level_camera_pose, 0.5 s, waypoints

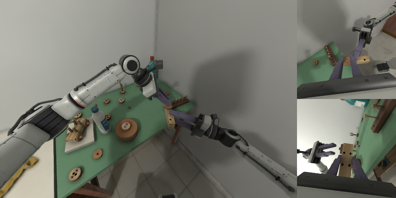R 118 416 319, -89 0 46, 0 100 0, 43. L 95 347 357, 63 77 9, 7 6 -100, 27. Base. Head -6 43. Camera 1263, 0 68 73, 100 0 0
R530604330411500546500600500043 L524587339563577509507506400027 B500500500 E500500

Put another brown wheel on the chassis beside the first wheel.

R530604330411500546500600500033 L511583333553585510465532412027
